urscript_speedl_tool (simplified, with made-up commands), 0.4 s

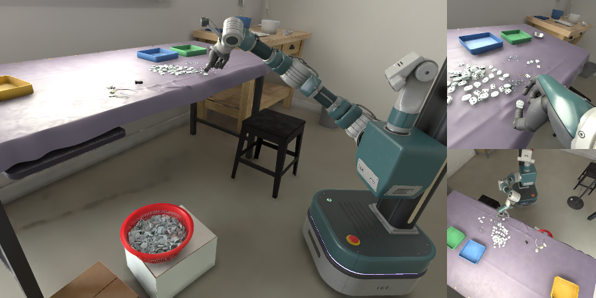R -50 282 1108, -45 89 5, 10 0 100, 20, tips 17 22 107, 17 71 108, 6 43 74, -10 40 66, -21 39 59. Camera 994, 4 50 86, 100 -8 0

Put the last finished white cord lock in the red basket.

speedl(in_tool([-0.004, 0.002, 0.006, 0.03, 0.00, -0.06]), a=5)
rq_move(202)
set_thumb([0.000, 0.000, 0.000])
set_index([0.000, 0.000, 0.000])
set_middle([0.000, 0.000, 0.000])
set_ring([0.000, 0.000, 0.000])
set_little([0.000, 0.000, 0.000])
